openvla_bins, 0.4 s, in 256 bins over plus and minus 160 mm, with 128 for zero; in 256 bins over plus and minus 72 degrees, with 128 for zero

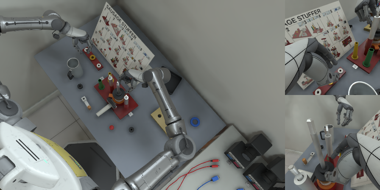R -101 -40 1233, -52 61 60, -65 -74 19, 25, tips 14 22 134, 17 79 135, 7 47 80, -11 43 71. L -317 -240 1297, 4 67 74, -97 21 -14, 20, tips 16 -32 134, 26 -69 135, 6 -69 135, -11 -43 72. Base. Camera 1340, 7 -31 -95

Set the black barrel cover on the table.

126 130 129 128 128 128 60 128 128 128 128 128 128 128 128 128 128 128 128 128 128 128 128 128 128 50 128 128 128 128 128 128 128 128 128 128 128 128 128 128 128
